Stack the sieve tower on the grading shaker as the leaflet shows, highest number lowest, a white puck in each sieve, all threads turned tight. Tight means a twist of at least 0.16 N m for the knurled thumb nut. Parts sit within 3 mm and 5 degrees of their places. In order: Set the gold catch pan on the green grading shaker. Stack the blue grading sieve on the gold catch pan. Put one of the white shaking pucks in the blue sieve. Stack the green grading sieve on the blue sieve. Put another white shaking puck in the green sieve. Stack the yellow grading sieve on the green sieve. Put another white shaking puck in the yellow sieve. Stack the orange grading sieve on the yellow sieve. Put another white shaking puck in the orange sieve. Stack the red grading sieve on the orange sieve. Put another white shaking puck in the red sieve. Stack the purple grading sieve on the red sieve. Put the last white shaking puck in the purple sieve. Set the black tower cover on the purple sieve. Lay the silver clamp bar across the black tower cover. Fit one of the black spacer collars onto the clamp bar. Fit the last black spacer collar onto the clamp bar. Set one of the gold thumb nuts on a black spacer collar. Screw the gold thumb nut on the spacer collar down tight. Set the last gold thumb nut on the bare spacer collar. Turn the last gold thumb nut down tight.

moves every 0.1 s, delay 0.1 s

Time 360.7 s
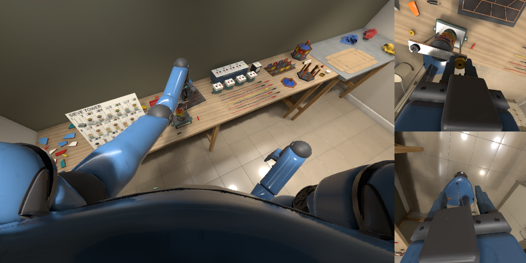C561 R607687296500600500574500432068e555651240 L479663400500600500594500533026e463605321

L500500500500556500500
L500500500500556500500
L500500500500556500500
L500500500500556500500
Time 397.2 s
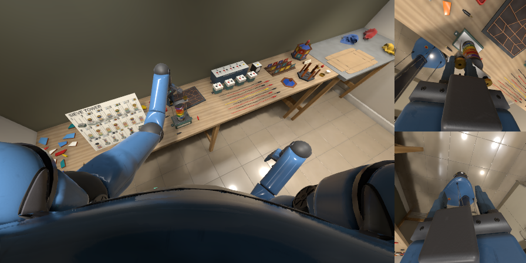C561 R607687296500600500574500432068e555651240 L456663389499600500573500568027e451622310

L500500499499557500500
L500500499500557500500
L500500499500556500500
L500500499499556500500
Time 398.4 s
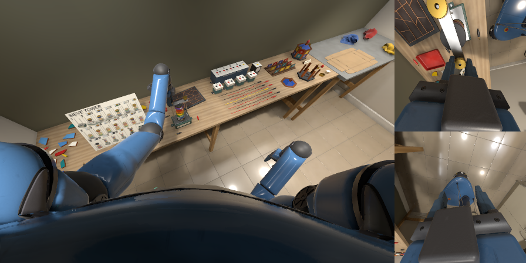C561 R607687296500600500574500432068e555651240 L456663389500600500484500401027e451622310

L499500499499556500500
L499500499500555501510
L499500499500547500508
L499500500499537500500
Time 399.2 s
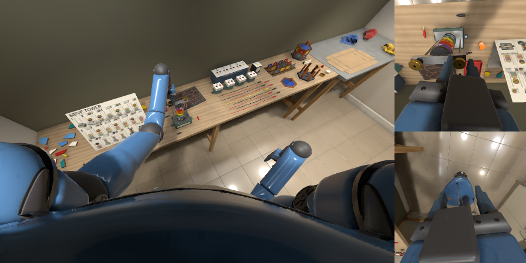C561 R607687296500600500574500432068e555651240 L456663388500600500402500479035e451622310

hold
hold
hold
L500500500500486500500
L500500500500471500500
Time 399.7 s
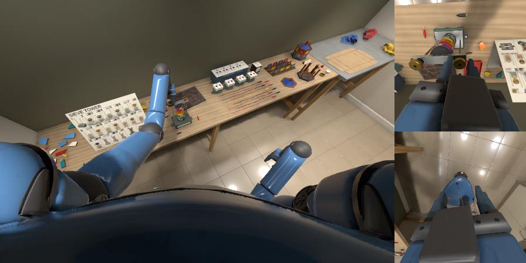C561 R607687296500600500574500432068e555651240 L456663388500600500403500476035e451622310

L500500500500458500500
L500499500500449500500
L500499500500446500500
L500500500500445500500
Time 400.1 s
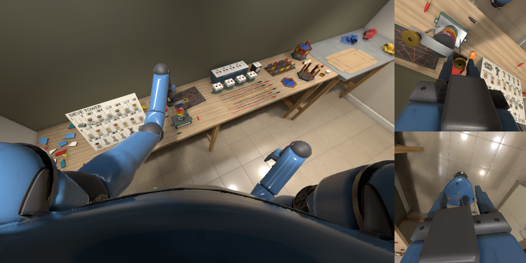C561 R607687296500600500574500432068e555651240 L456663389500600500447500415035e451622311

L500500499500445500500
L500500499500445500500
L500500500500444500500
L500500500500445500500
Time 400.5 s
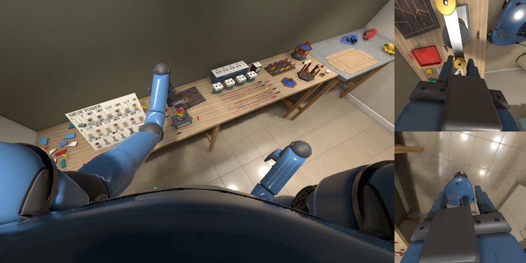C561 R607687296500600500574500432068e555651240 L456664389500600500529500404035e451622311

L500499500500445500500
L500499500500446500486
L500500500500454500500
L499500499500467500500
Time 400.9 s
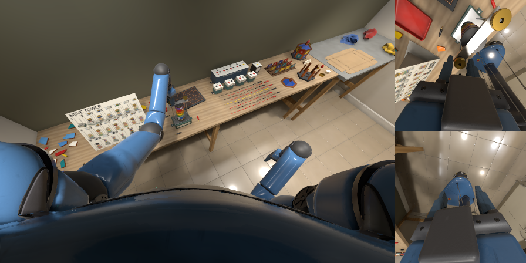C561 R607687296500600500574500432068e555651240 L456663389500600500588500452035e451622311

L499500499500494500500
L500500500500521500500
L500500500500541500500
L500500500500551500500
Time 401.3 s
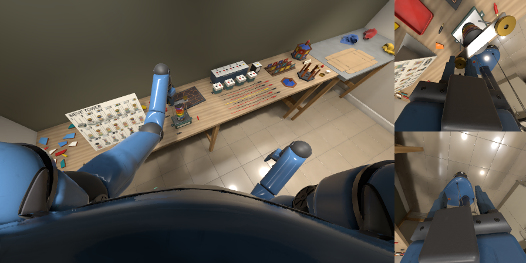C561 R607687296500600500574500432068e555651240 L455663389500600500576500434026e451622311

L500500500500554500500
L500500499500555500500
L500500499500556500500
L500500499500555500500
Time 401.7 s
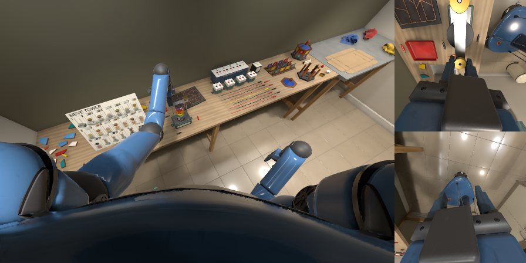C561 R607687296500600500574500432068e555651240 L455663389500600500514500401027e451622310

L500500499500547500500
L501499499500536500500
L500499499500521501500
L500499499
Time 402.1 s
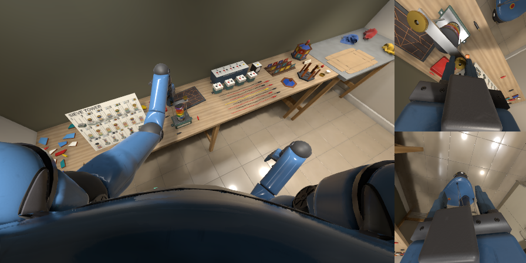C561 R607687296500600500574500432068e555650240 L455664388500600500452500412026e451622310

hold
hold
L500499499500516500500
L500499499500529500500
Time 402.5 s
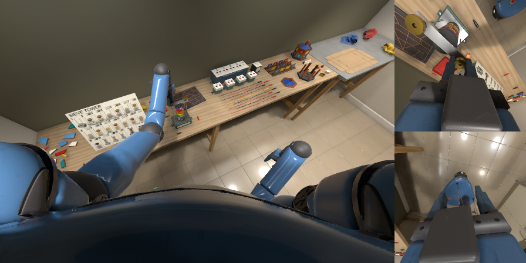C561 R607687296500600500574500432068e555650240 L456664388499600500449500414026e451622310

L500500499500522500500
hold
hold
hold
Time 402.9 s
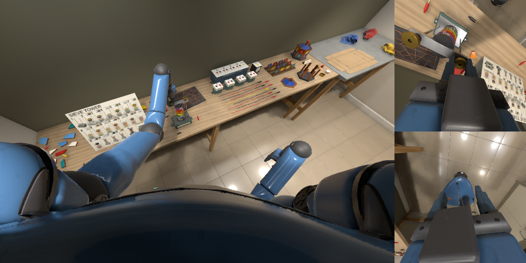C561 R607687296500600500574500432068e555651240 L456663389499600501429500430027e451622310

L500500499500501500510
L500500499500501500509
hold
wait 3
L500495501
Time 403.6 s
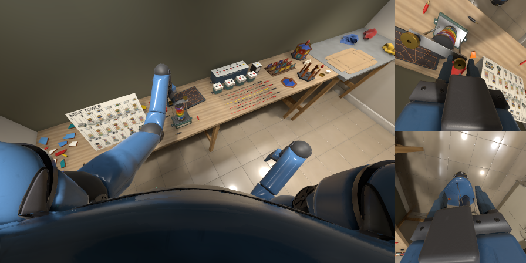C561 R607687296500600500574500432068e555651240 L456664388499600500429500430036e451622310

L500489501
L504483500500498500500
L513480499500496500500
L527483497500493500500
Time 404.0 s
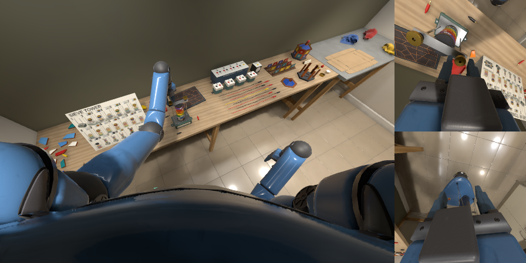C561 R607687296500600500574500432068e555651240 L457658389499600500430500428036e452620312

L542490495500489500500
L552498489500486500540
L557505482499484500540
L554513474499482500540
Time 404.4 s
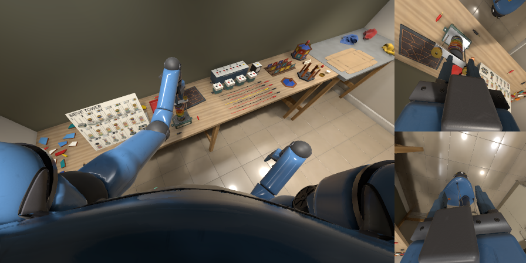C561 R607687296500600500574500432068e555651240 L476655385499600500444500417037e462621310

L545522466500480500540
L534532459500478499535
L525538456500477499500
L519538459500478500500
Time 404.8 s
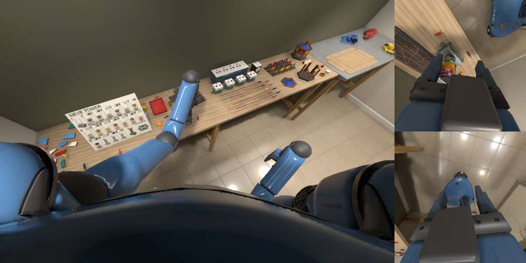C561 R607687296500600500574500432068e554650240 L493664372499600500468499405087e467628300

L515534465500481500500
L511527473500486500500
L507517483499491500500
L504509491499495499500
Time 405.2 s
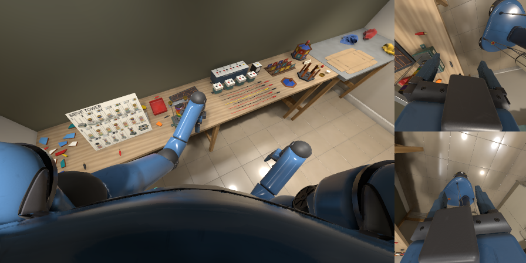C561 R607687296500600500574500432068e555651240 L501680356499600500498500400093e467638285

L502503497500498499500
L500500499
hold
hold
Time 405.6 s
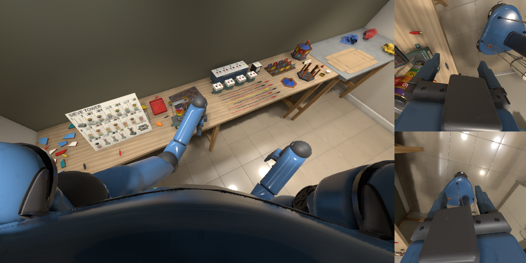C561 R607687296500600500574500432068e555651240 L502682354500600500501500400093e467639284

L500500500
hold
hold
L500500500
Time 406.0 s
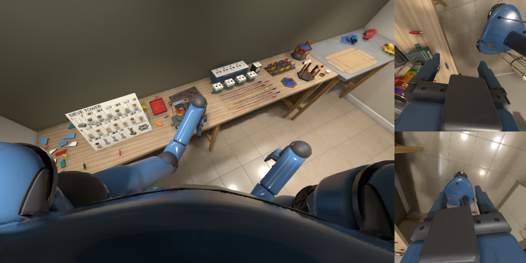C561 R607687296500600500574500432068e555651240 L502682354500600500501500400093e467639284

hold
hold
hold
hold
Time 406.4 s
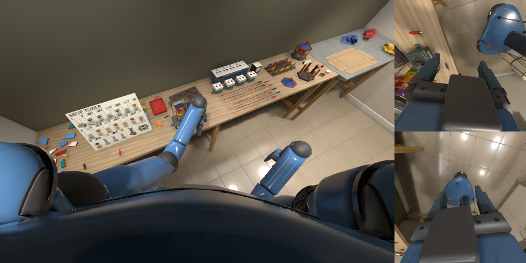C561 R607687296500600500574500432068e555651240 L502682354500600500501500400093e467639284

hold
L500500500
done
